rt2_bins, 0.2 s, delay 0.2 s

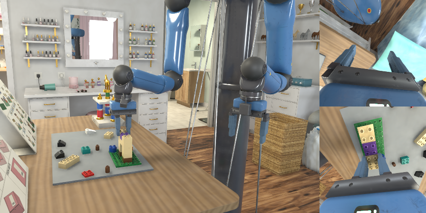R 414 -210 111, 0 0 -100, 87 -49 0, 30. L 251 219 155, 0 0 -100, 0 100 0, 94. Base. Camera 1091 534 424, -75 -62 -20, -64 77 3

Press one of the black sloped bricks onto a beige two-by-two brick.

0 128 128 129 128 128 128 137 128 128 128 128 128 128 0 128 128 128
